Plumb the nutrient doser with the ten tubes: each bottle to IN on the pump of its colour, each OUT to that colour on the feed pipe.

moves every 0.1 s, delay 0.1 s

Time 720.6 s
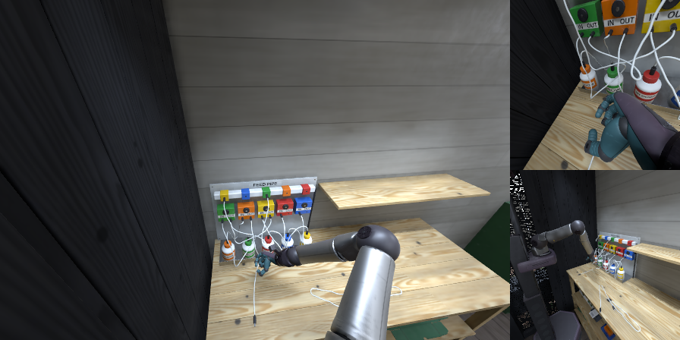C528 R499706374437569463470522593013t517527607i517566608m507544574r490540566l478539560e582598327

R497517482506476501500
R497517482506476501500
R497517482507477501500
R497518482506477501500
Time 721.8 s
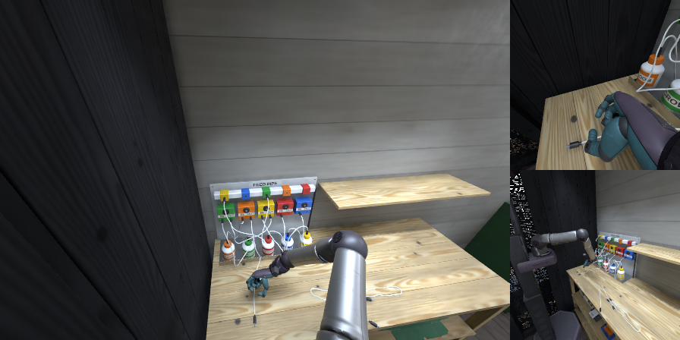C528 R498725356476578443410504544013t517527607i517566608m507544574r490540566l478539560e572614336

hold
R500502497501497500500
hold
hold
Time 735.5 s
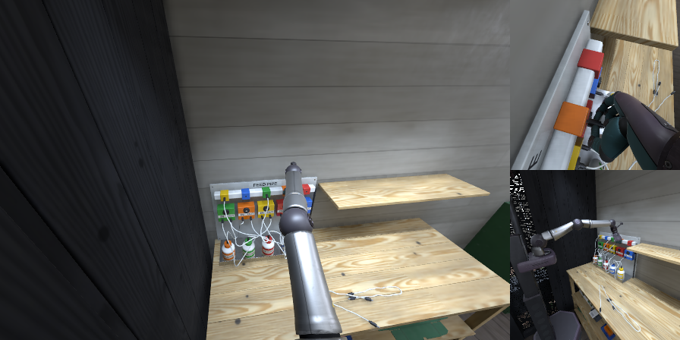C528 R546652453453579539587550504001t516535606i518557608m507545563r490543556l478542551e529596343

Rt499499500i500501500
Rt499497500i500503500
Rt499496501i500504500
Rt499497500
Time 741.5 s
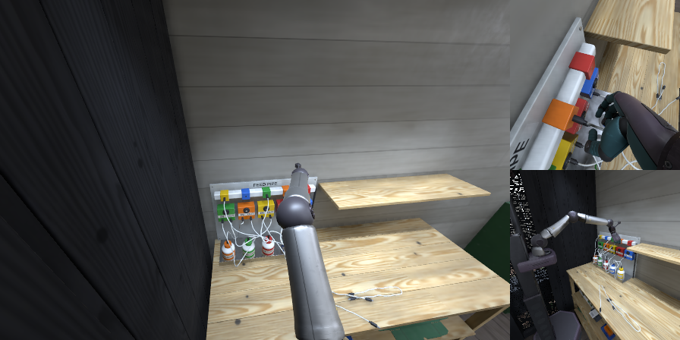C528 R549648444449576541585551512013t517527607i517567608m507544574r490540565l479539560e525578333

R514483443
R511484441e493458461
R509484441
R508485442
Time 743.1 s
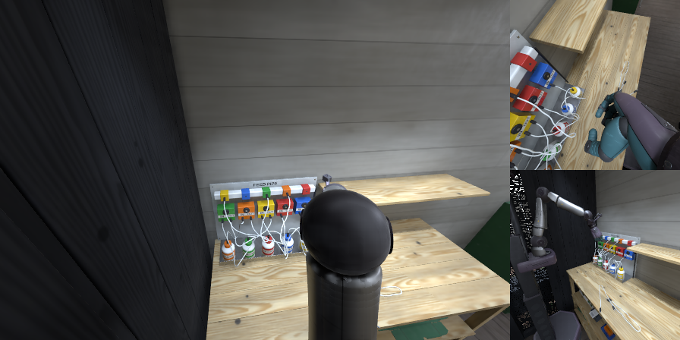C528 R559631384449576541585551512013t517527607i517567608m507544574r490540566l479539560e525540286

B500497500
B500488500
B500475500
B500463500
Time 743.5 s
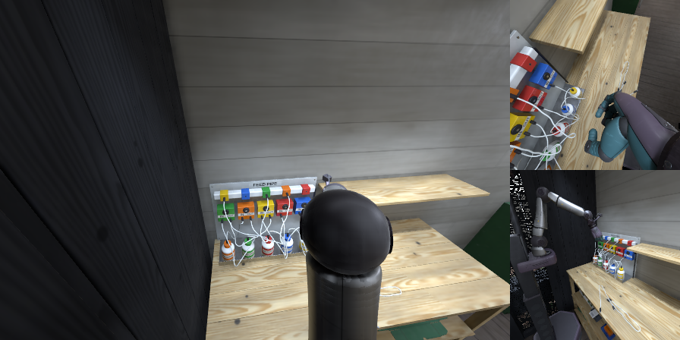C528 R560631384450576541586551512013t517527607i517567608m507544574r490540566l479539560e527540286

B500452500
B500444500
B500439501
B500437501
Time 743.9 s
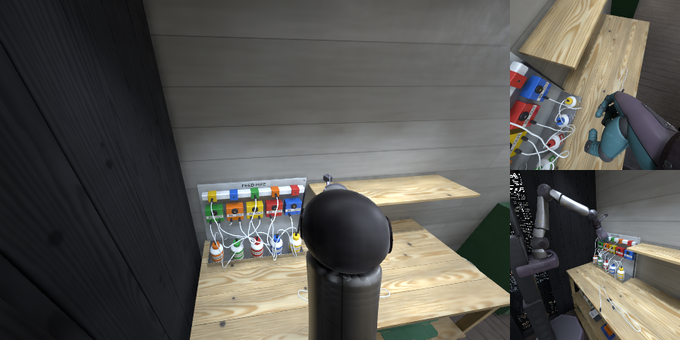C528 R560631384449576541585551512013t517527607i517567608m507544574r490540566l479539560e526540287

B500438501
B500441500
B500447500
B500456500
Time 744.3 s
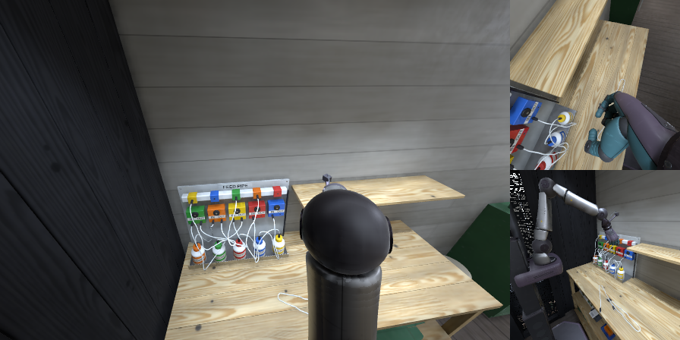C528 R559631384449576541585551512013t517527607i517567608m507544574r490540566l479539560e525540286

R498499498 B500466500
B500478500
B500491500
hold
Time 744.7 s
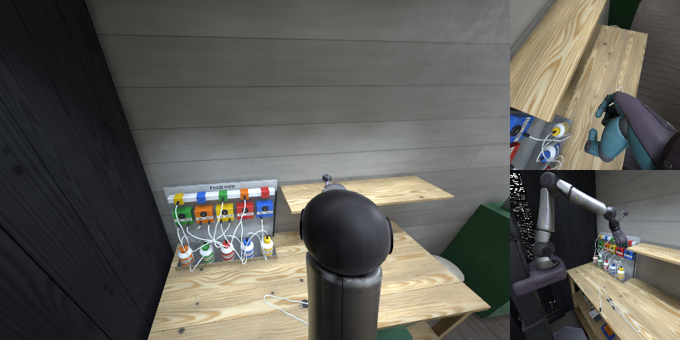C528 R559631384449576541585551512013t517527607i517567608m507544574r490540566l479539560e524540286

hold
hold
hold
hold
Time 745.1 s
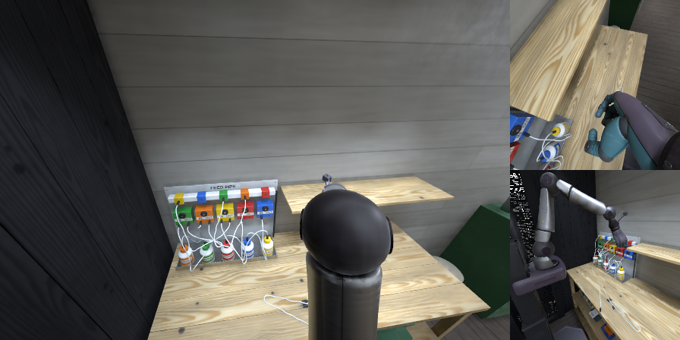C528 R559631384449576541585551512013t517527607i517567608m507544574r490540566l479539560e526540286

hold
hold
hold
R502510487498496499500
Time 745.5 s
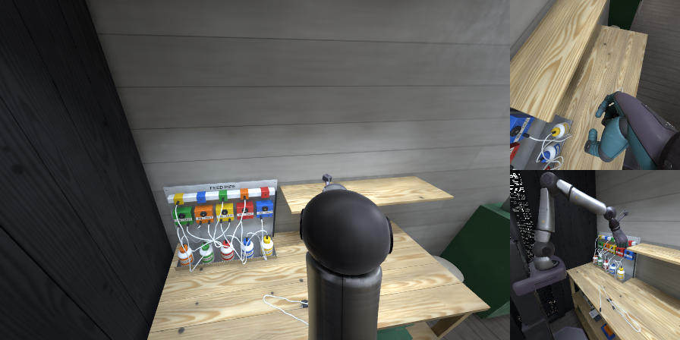C528 R559631384449576541585551512013t517527607i517567608m507544574r490540566l479539560e525540286

R504519477496492497500
R504523475494487495500
R504521481493482493500
R503519487491479493500
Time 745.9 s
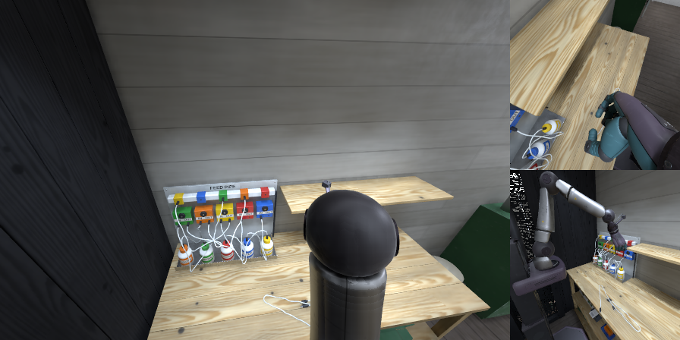C528 R560637378449580532586548518013t517527607i517567608m507544574r490540566l479539560e526540286

R502519489490478493500
R502519490490478494500
R501519490491478494500
R502519490491478494500
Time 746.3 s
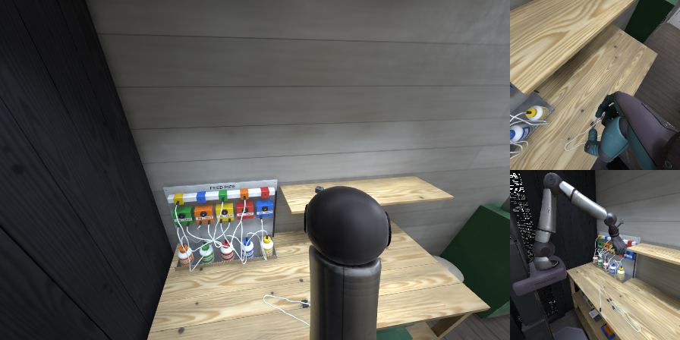C528 R561643374450586510583544534013t517527607i517567608m507544574r490540566l479539560e528541290

R501519490491478495500
R502519490491478495500
R501519491491477496500
R501520490491477496500
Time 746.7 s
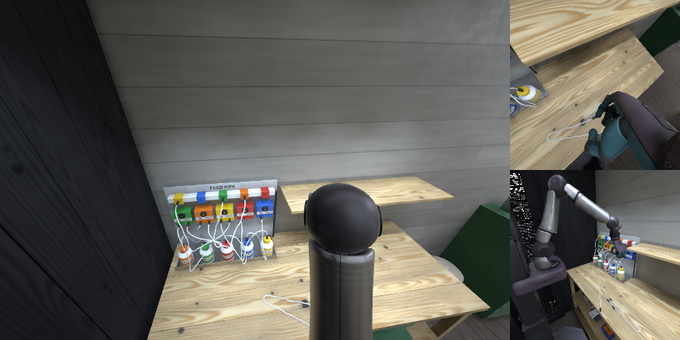C528 R561650370455589488574544550013t517527607i517567608m507544574r490540566l479539560e529543295

R500520490490477497500
R500520491491477498500
R501520491491477498500
R501521491491477498500
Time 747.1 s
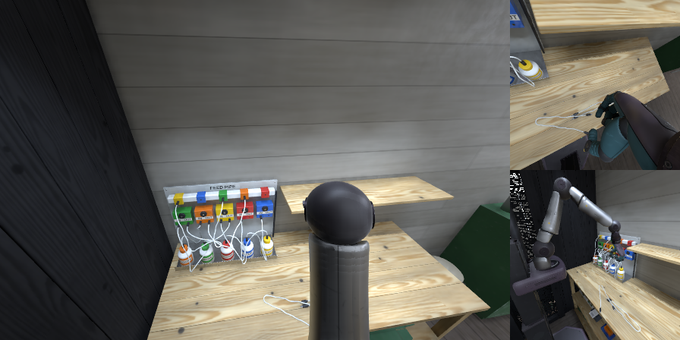C528 R562657366465588467560548563013t517527607i517567608m507544574r490540566l479539560e531545300

R500521491491477499500
R499521491491477500500
R500520491491477500500
R500521490491477500500
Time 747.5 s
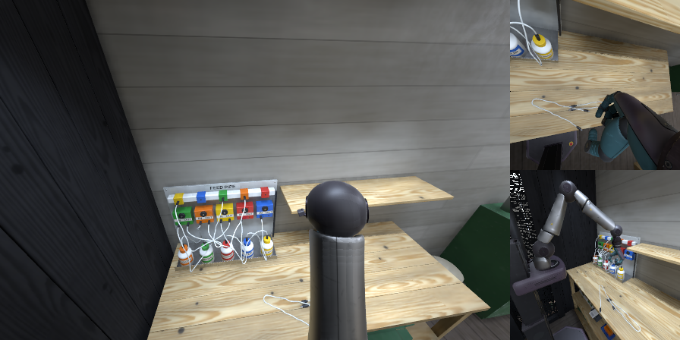C528 R562664363477584450543555572013t517527607i517567608m507544574r490540566l479539560e533549306

R500521490492477501500
R500521490492477502500
R500521490492477502500
R500521490492477502500
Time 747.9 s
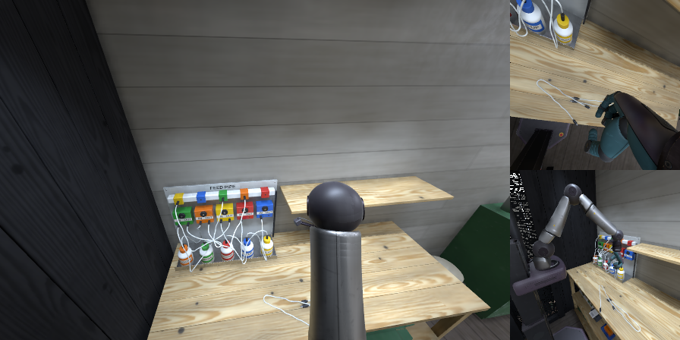C528 R563671360491578438522563575013t517527607i517567608m507544574r490540566l479539560e536553311

R499522490492477503500
R499522490491477503500
R499521490491477504500
R500521490492477505500
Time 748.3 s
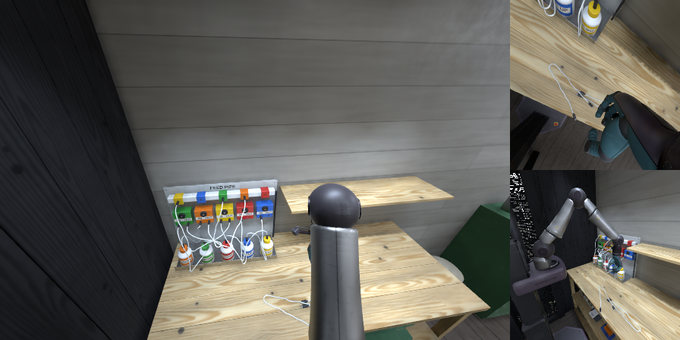C528 R563678356507571430500570571013t517527607i517567608m507544574r490540566l479539560e538557316

R499521490492477505500
R499521490492477506500
R499521490492477506500
R500522490492477506500
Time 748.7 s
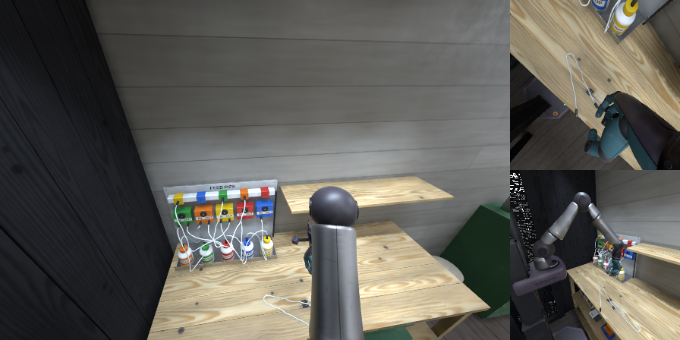C528 R563685353522565427477576561013t517527607i517567608m507544574r490540566l479539560e541562321

R500522489492478507500
R500521489492478507500
R500521489492478508500
R499521489493478509500
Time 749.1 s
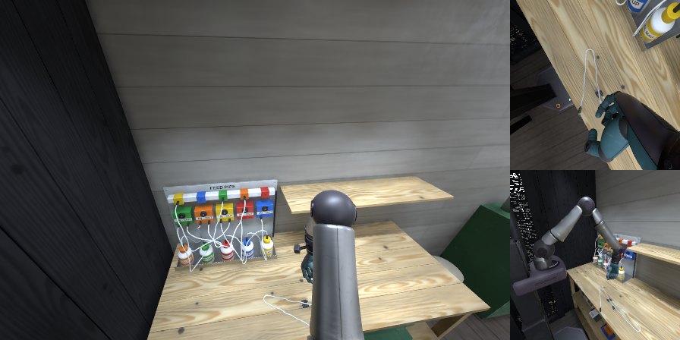C528 R564693350536560429457579544013t517527607i517567608m507544574r490540566l479539560e544568326

R499521489493478509500
R500521489493479509500
R500521489492479510500
R500521489492479510500
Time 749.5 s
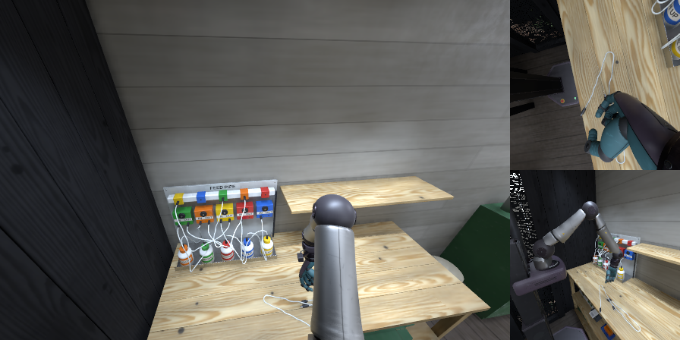C528 R564700347548558434440576525013t517527607i517567608m507544574r490540566l479539560e548574330

R500521489492479511500
R500521489493479511500
R501520490493479512500
R501520490493479512500
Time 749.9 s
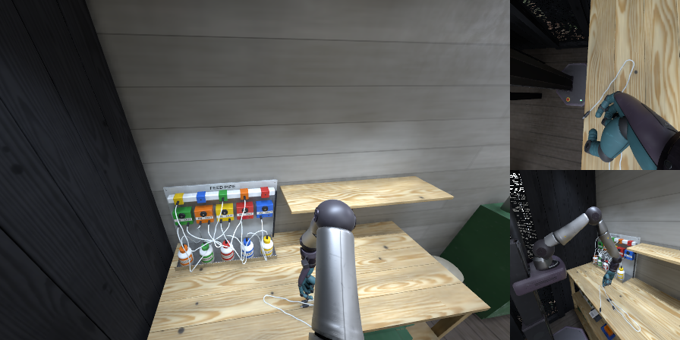C528 R564707344556559442428569501013t517527607i517567608m507544574r490540566l479539560e551581333

R501520490493480513500
R500521489493480513500
R501519490493482513500
R500514492495487509500
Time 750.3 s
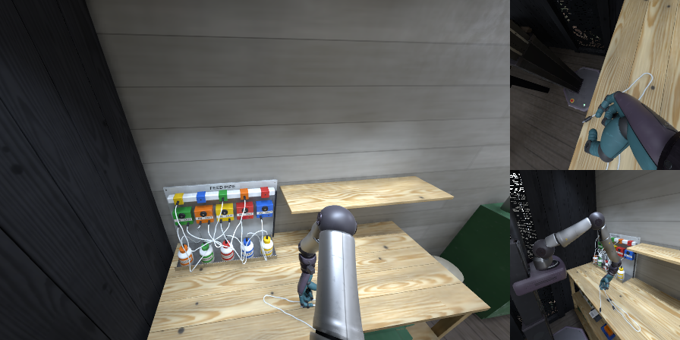C528 R565714341560563450421557478013t517527607i517567608m507544574r490540566l479539560e555588336

R501507495
hold
hold
hold
hold
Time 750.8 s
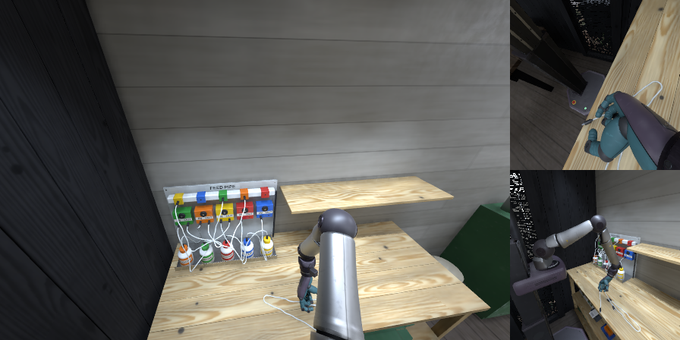C528 R565717340560565453420551469013t517527607i517567608m507544574r490540566l479539560e557592337

hold
R499500499
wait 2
R500507496498494505500
R501513494496487510500
R502519491494483513500
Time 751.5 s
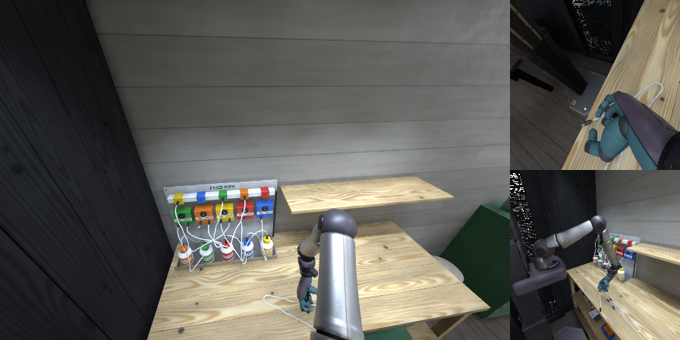C528 R565718339560566455420549466013t517527607i517567608m507544574r490540566l479539560e557593337

R502520491493482515500
R502520490493482515500
R502520491494482516500
R502520491494482516500
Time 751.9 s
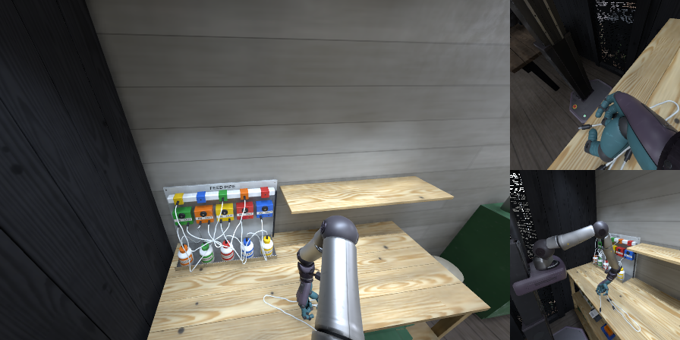C528 R565725337557573461422532446013t517527607i517567608m507544574r490540566l479539560e561600338

R502521492494483517500
R502521491493483517500
R502522492493484517500
R502529491494486515500
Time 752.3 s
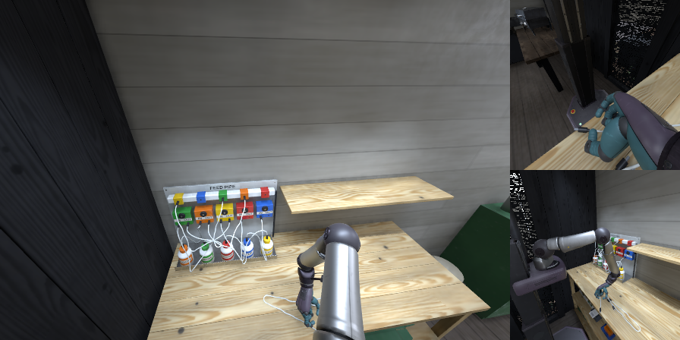C528 R565733334549581466430512429013t517527607i517567608m507544574r490540566l479539560e565609339

R502535492496489511500
R501529493498493507500
hold
hold
